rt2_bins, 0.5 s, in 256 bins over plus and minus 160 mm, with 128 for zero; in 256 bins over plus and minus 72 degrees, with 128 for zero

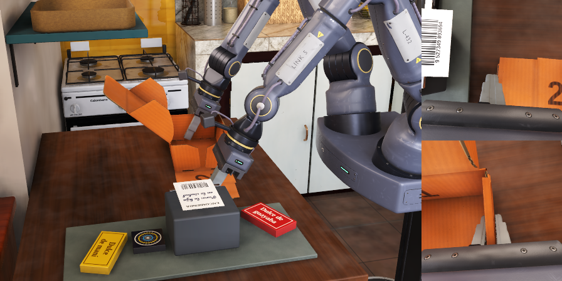R 532 -189 20, 46 -3 -89, -7 -100 0, 12. L 556 187 27, 50 -3 -87, -6 -100 0, 0. Base. Camera 763 1157 540, -20 -91 -37, -98 22 -1

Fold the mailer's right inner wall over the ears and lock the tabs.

0 130 127 126 128 122 128 228 127 128 128 128 128 128 255 128 128 128
